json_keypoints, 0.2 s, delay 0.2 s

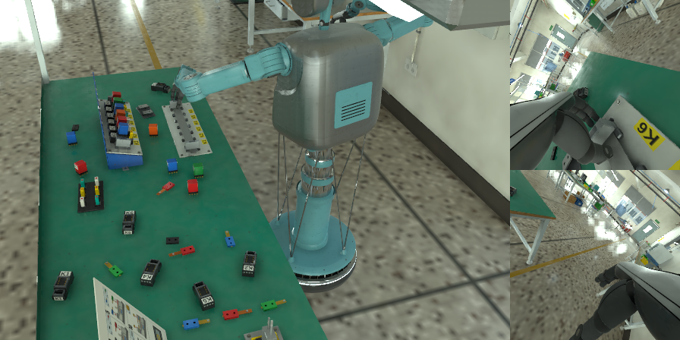R 407 -391 1076, 0 0 -100, 100 0 0, 96, tips 15 -12 123, 21 106 124, 4 106 125. L 601 380 825, 8 24 -97, -97 25 -2, 47, tips 15 -16 125, 21 -78 125, 4 -78 126. Base. Camera -1355 1242 1993, 67 -45 -59, -54 -84 3
{"right": {"points": [407.2, -390.4, 1195.9, 349.1, -390.5, 1075.9, 465.1, -390.6, 1075.8], "thumb": [15.0, -12.0, 123.1], "index": [21.2, 105.7, 124.2], "middle": [4.1, 106.3, 125.3]}, "left": {"points": [592.0, 351.5, 940.8, 568.9, 388.4, 824.0, 634.0, 371.3, 825.1], "thumb": [15.2, -15.6, 124.7], "index": [21.1, -77.8, 125.3], "middle": [3.7, -77.7, 125.7]}, "base": [0.0, 0.0, 0.000]}

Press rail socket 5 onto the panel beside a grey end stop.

{"right": {"points": [407.2, -390.4, 1195.8, 349.1, -390.4, 1075.8, 465.1, -390.5, 1075.7], "index": [21.2, 105.6, 124.3]}, "left": {"points": [588.7, 357.7, 1001.1, 548.9, 399.7, 883.3, 649.6, 366.0, 885.1], "thumb": [15.1, 6.3, 124.3], "index": [21.1, -98.8, 125.4], "middle": [3.6, -100.1, 125.2]}, "base": [0.1, 0.1, 0.000]}
